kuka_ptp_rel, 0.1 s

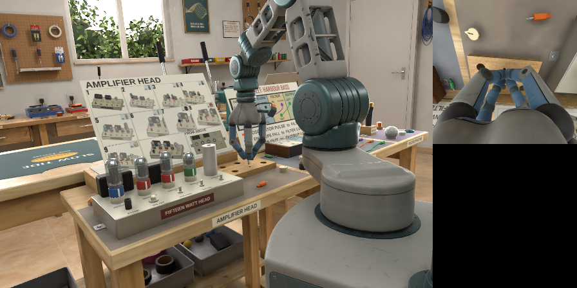R joints 55 -26 10 120 0 50 -60, 442 -290 62, 0 0 -100, 85 53 0, 1, tips 0 -7 158, 10 0 158, 0 13 159, -10 0 158. Torso joints 557. Base. Camera -31 525 306, 57 -79 -22, -82 -58 -7

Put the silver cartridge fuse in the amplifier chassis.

PTP_REL {A1 -0.67, A2 -0.03, A3 -2.51, A4 -1.10, A5 0.00, A6 3.62, A7 0.71}
GRIP(0.0)
SET_middle({middle_x 0.0, middle_y -2.5, middle_z -1.6})
SET_ring({ring_x 1.0, ring_y 0.0, ring_z 0.0})
